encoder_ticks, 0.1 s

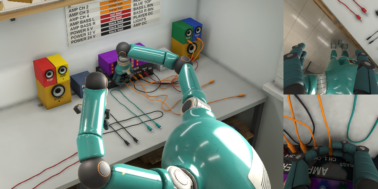R joints 72 96 -27 86 81 -100 -40, 516 -554 25, 8 -23 -97, 64 75 -13, 4, tips 0 -11 130, 12 8 130, -12 11 131. L joints 157 74 -73 105 -47 113 -14, 371 168 258, 0 0 -100, 0 -100 0, 126, tips 0 75 145, 12 -74 147, -12 -74 147. Torso joints 324. Base. Camera -77 1245 1231, 22 -80 -56, -96 -28 2
2862,3139,1746,3024,2966,910,1594,4,0,-11,130,12,8,130,-12,11,131,3833,2893,1218,3244,1518,3333,1889,126,0,75,145,12,-74,147,-12,-74,147,324,0,0,2048

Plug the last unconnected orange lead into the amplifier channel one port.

2873,3127,1742,3002,2950,912,1581,0,0,3,120,12,-2,124,-12,-1,124,3832,2888,1216,3240,1516,3332,1887,126,0,75,145,12,-74,147,-12,-74,147,324,0,0,2048
